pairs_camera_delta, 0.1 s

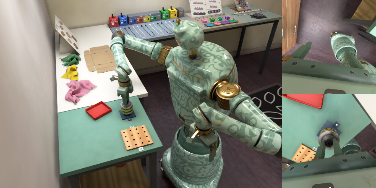R -86 45 1346, 4 81 59, 34 -57 75, 25. L 262 238 994, 11 78 62, -50 -50 71, 110. Base. Camera 924, -4 -81 -59

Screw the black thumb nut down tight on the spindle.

R: position x=-1 y=-2 z=+0 rotation rx=-0.2 ry=-5.0 rz=-3.7 grip=+15 | L: position x=+0 y=+0 z=+0 | base forward=+0 left=+0 turn_left=+0.0
